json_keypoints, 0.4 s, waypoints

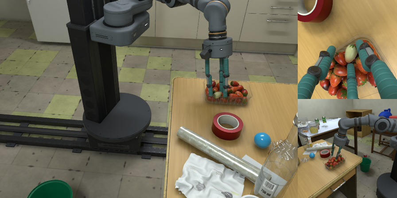R 614 -229 772, 24 -26 -93, -90 -41 -11, 47. Base. Camera 694 -1076 1386, -31 71 -63, 91 40 0
{"arm": {"points": [585.4, -197.1, 884.6, 644.3, -214.8, 776.2, 583.5, -242.8, 768.6]}, "base": [0.0, 0.0, 0.000]}

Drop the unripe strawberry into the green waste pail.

{"arm": {"points": [585.6, -195.7, 880.3, 644.3, -214.7, 771.9, 583.5, -242.9, 764.9]}, "base": [-0.4, -0.1, 0.000]}
